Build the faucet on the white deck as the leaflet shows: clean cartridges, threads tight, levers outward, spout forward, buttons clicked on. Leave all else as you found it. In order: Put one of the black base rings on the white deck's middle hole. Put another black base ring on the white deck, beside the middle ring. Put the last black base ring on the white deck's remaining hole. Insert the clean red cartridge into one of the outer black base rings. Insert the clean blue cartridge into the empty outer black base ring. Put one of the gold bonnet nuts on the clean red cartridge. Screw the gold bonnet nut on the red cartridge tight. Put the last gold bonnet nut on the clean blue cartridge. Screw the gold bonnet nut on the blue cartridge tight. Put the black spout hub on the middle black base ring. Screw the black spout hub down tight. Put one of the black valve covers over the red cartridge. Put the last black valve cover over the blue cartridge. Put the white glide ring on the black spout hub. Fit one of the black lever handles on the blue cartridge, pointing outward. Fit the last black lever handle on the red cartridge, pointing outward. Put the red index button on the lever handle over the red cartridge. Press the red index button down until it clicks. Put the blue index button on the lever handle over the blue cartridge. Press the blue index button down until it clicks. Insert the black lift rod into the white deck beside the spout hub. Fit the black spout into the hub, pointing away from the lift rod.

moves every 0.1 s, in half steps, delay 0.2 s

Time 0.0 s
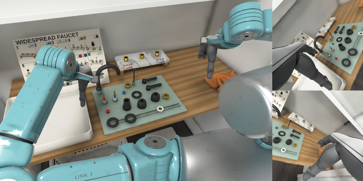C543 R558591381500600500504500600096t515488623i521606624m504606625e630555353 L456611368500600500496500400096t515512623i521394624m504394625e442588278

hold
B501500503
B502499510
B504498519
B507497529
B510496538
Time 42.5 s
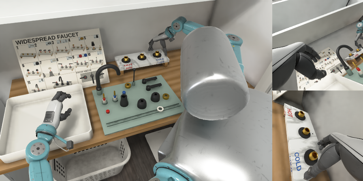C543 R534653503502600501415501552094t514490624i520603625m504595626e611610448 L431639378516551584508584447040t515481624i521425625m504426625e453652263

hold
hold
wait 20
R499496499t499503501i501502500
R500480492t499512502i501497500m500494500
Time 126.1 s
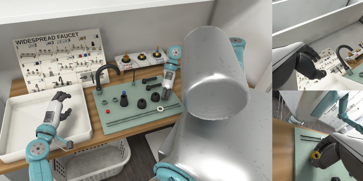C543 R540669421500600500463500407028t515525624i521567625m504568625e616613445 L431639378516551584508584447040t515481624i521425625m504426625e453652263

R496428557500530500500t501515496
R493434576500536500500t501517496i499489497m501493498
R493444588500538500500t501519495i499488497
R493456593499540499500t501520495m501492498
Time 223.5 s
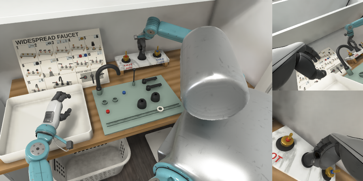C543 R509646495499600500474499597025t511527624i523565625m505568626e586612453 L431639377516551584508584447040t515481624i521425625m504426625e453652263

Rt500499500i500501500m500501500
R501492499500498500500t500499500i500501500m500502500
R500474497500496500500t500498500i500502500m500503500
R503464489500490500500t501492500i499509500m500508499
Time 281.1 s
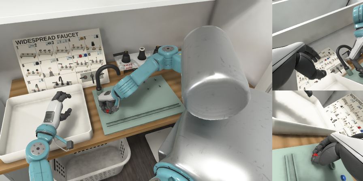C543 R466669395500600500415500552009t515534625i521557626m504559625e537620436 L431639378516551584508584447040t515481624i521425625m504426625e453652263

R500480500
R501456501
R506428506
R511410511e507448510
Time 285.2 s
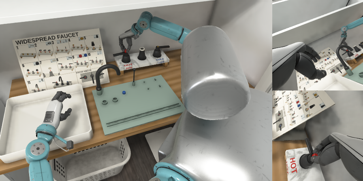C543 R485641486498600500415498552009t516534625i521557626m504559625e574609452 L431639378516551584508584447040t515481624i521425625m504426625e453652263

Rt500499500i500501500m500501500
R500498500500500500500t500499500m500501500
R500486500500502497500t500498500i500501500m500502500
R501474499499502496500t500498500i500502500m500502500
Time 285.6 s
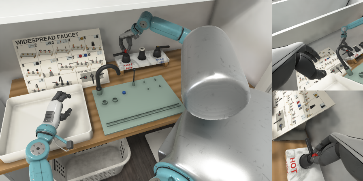C543 R485641486498600500414498551012t515532625i521558626m504560625e574609452 L431639378516551584508584447040t515481624i521425625m504426625e453652263

R501478499499500496500t500495500i499507500m500506500
Rm500505500
Rt500498499i500505499
hold
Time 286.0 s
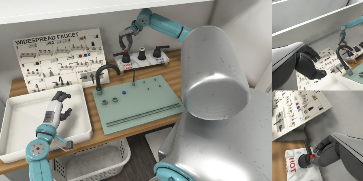C543 R485637486500600500415500552020t515528625i521563626m504564625e572608452 L431638377516551584508584447040t515481624i521425625m504426625e453652263

Rt500506500i500495500m501497500
Ri500496500m501495500
Rt500505500i500495500m500495500
Rt500506500i500494500m500495500
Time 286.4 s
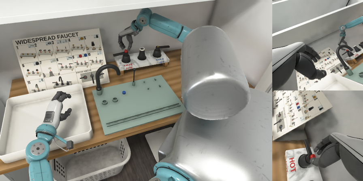C543 R485637486500600500414500552019t515530625i521563626m504564625e572608452 L431639378516551584508584447040t515481624i521425625m504426625e453652263

Rt500505500m500495500
Rt500505500i500494500m500495500
Rt500505500i500494500m500495500
Rt500505500i500494500m500495500
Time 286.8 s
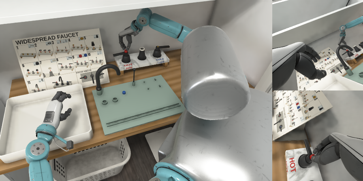C543 R485637486500600500414500552006t515537625i521557626m504558625e572608452 L431639378516551584508584447040t515481624i521425625m504426625e453652263

Rt500505500m500495500
R500506503t500505498i500496498m500499499
R500510503t501511496i499492497m500497498
R500514500t501511496i499492497
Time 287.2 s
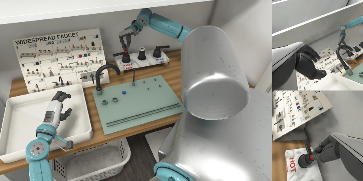C543 R485637486500600500414500552000t515541625i521552626m504552625e572608452 L431639378516551584508584447040t515481624i521425625m504426625e453652263

R500516500t500505499i500495499m500499501
R501520501t501507498i500493498m500499500
R501526501
R501528501
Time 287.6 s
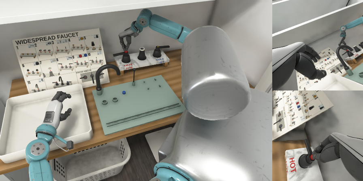C543 R485638486499600500414499552000t515542624i521551626m504550624e572608452 L431638377516551584508584447040t515481624i521425625m504426625e453652263

R501528501
hold
hold
R500516503
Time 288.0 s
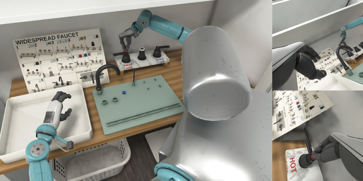C543 R485639486499600500414499552000t514542625i522550626m504549623e573609452 L431638377516551584508584447040t515481624i521425625m504426625e454652263

R500506503
R500496503
R501488501
R501484501t501506498i499496498m500501501
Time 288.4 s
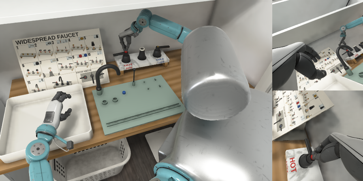C543 R485638486500600500414500552000t514542625i522550626m504549623e572609452 L431639377516551584508584447040t515481624i521425625m504426625e453652263

R500482500t501507498
hold
R500496500
hold
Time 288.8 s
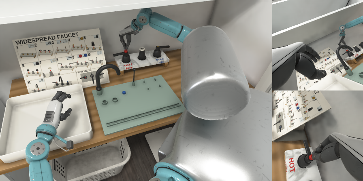C543 R485636486500600500414500552000t514542625i521549625m504551624e572607452 L431638378516551584508584447040t515481624i521425625m504426625e453652263

Rm500499500
hold
Rt502506498i499498499m500500501
Rt501503499i499500500m500501501
Ri500501500m500501500
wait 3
Rt501504498
hold
hold
Rt501505499i501500500m500499500
hold
hold
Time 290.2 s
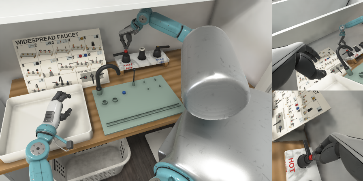C543 R485635486500600500414500552000t514541624i522549625m504551625e572607452 L431639378516551584508584447040t515481624i521425625m504426625e453652263

R500504500t501503499i500501500m500501500
R500516500i500502500
R500524500e507502502
R500522500i500501500m500499500
R500518500t501504499
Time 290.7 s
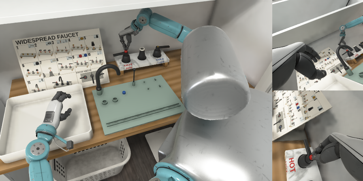C543 R485637486500600500414500552000t514540625i522549625m504551625e572608452 L431639378516551584508584447040t515481624i521425625m504426625e453652263

R500522500t501509497i500498499m500499500
R500526500t502515495i499495497m500498499
R501530499t503521492i498489495m500496499
R503532500t502516495i499493497m500499500
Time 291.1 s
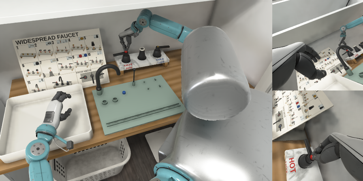C543 R485639487499600501414499552000t514540624i522548625m504549623e573608452 L431638377516551584508584447040t515481624i521425625m504426625e453652263

R501532501t502510497i499496498m500501501
R503528503t503509498i499496499
R503516503
R503504503
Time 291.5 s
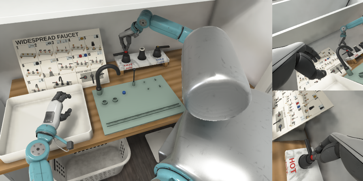C543 R485639486498600501414498552000t513542624i522550625m504549623e573608452 L431638377516551584508584447040t515481624i521425625m504426625e453652263

R503494503
R501486501
R500480500
R499484499t502506498i500496498
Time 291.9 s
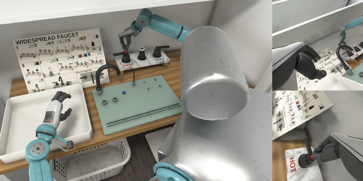C543 R485638487500600500415500552000t514543625i521551626m504551624e572608452 L431639378516552584508584447040t515481624i521425625m504426625e453652263

R500492500
Rt502508497i499495498
Rt502511496i499493497m500498499
Rt502512496i499492497m500497499
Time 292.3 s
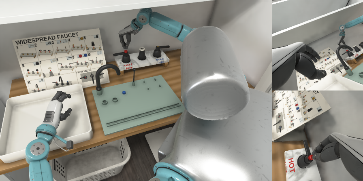C543 R485635487500600500414500552000t514543624i522551625m504551624e572607452 L431638378516551584508584447040t515481624i521425625m504426625e453652263

Rt503512496i499491497
Rt502505498i499496499m501499500
Rt501501499i499498499m501500500
Rt501501499i500499499
Rt501503499i500498499
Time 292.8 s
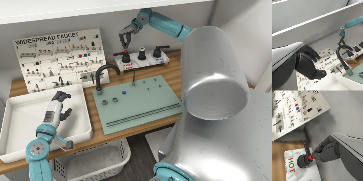C543 R485635487500600500414500552000t514543624i522551626m504551625e572606452 L431638378516551584508584447040t515481624i521425625m504426625e453652263

Rt501504499
R514498492500498500500t501501499i500501500m500502500
R531496481501494499500t501492500i500508501m500509501
R553490463503486500500t501485500i501516501m500514501
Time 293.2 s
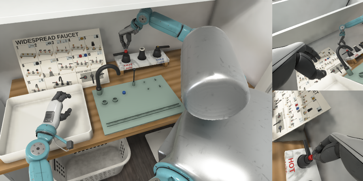C543 R485635486500600500414500552000t514543624i522551626m504551625e572606452 L431639378516551584508584447040t515481624i521425625m504426625e453652263

R569484447503480500500t501484500i500515500m500513500
R575482433501476499500t500490500
R572480422501474499500i499503499
R559482409501472499500e574490490
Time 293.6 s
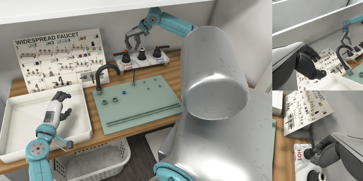C543 R497633478500600502409499542022t515528624i522566626m504565625e584607453 L431638378516551584508584447040t515481624i521425625m504426625e453652263

R548482400503470497500
R524488393503468497500
R499496390503468497500
R472510396501468499500
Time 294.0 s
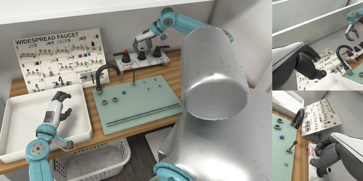C543 R509629459500600505403499523027t515526624i521567625m504567625e599606451 L431638378516551584508584447040t515481624i521425625m504426625e453652263

R452522404501470499500
R438538418501472499500
R432554432503474500500
R432570449501476501500e439522503
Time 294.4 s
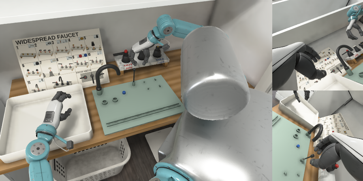C543 R502632438500600508400500501027t515526624i521567625m504567625e594606452 L431638378516552584508584447040t515481624i521425625m504426625e453652263

R438582465501480501500
R451590478503482500500
R465592490503486500500
R480580497501490501500
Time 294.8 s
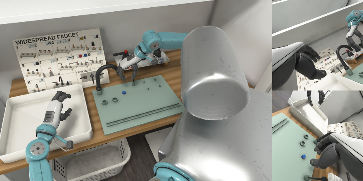C543 R488647428499600509401500484027t515526624i521568625m504567625e581611453 L431638378516552584508584447040t515481624i521425625m504426625e453652263

R491562503500492503500
R497536503
R500514503500498500500
hold
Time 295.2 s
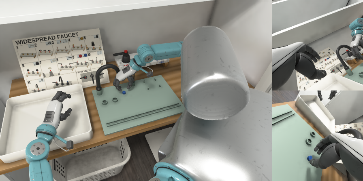C543 R485663427498599510403500477027t515526624i521568625m504567625e577618452 L431639378516552584508584447040t515481624i521425625m504426625e453652263

R500500500
hold
R500510500
R500524503
R499532504
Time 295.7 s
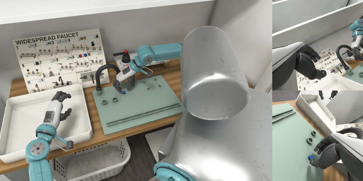C543 R484663427498599510403500477027t515526624i521568625m504567625e577619452 L431639378516551584508584447040t515481624i521425625m504426625e453652263

R499528504
R501518501
R501508501
hold
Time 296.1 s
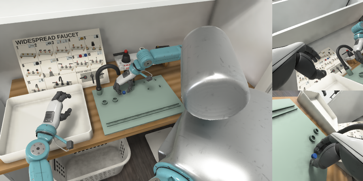C543 R484669428498599510403500476027t515526624i521567625m504567625e577621452 L431639378516552584508584447040t515481624i521425625m504426625e453652263

hold
Rt500503500i500497500m500497500
R501502501t500504500i500496500m500496500
Rt500504500i500496500m500496500
Rt500504500i500495500m500496500
Ri500495500m500496500
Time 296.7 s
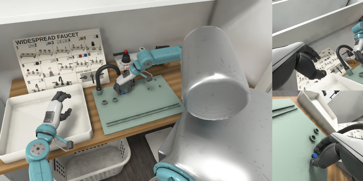C543 R484669428497599510403499476022t515528624i521566625m504565625e578622452 L431639377516551584508584447040t515481624i521425625m504426625e453652263

Rt500503500i500495500m500496500
Rt500503500i500495500m500495500
Rt500499500i500494500m500498500
Rt500501500i500498500
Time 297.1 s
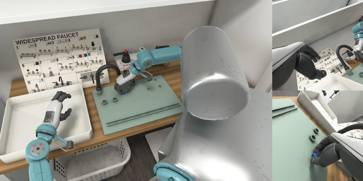C543 R484669428497599510403500476014t515532624i521561626m504560625e578622452 L431639377516551584508584447040t515481624i521425625m504426625e453652263

Rt501507498i499497498m500499499
Rt501513496i499495497m500498498
Rt501514496i499492497m500496498
R500500500
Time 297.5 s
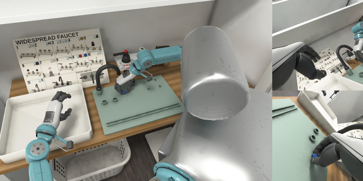C543 R484669428497599510403500476012t515531624i521559626m504558625e578622452 L431639377516551584508584447040t515481624i521425625m504426625e453652263

R501488501t501511497
R504476501500502500500
R521470502500506500500t500506498i500494498m500497499
R542474504500510500500
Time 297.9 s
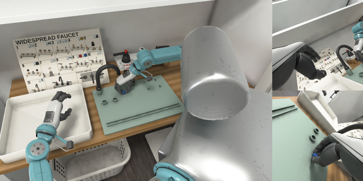C543 R484668428498599510403500477010t515534624i521559625m504559625e578621452 L431639378516551584508584447040t515481624i521425625m504426625e453652263

R566474511500516500500t500507498
R583472520500520500500
R591470528500524500500
R593470535499526499500t500510498i499494498
